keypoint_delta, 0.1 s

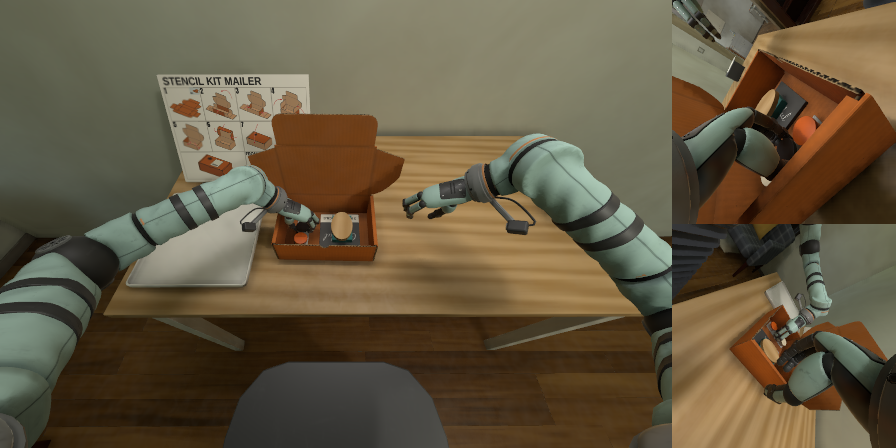R 180 391 301, -6 96 26, -99 -8 6, 30, tips 13 18 104, 18 61 105, 3 61 105. L -90 532 363, 0 99 13, -100 0 3, 25, tips 13 -18 104, 19 -56 105, 3 -57 105. Base. Head 0 46. Camera 1336, 0 82 58, 100 0 0

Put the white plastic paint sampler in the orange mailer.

R500500500505501499496500500t500500500m501500500 L500506499513500500484500502t502482495i499511497m500506498 B500500500
